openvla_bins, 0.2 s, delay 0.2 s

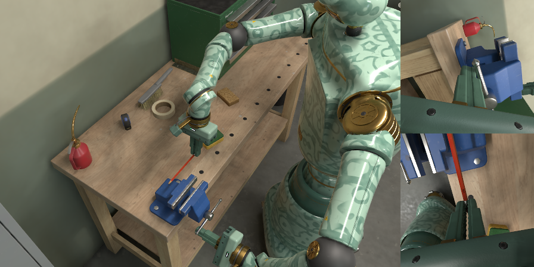R -14 54 1088, -6 74 67, -83 -41 38, 5. L -1 291 1039, -83 -40 39, 26 -89 -36, 0. Camera 986, -2 -67 -74

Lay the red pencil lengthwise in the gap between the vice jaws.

133 139 118 128 128 128 0 128 128 128 128 128 128 0
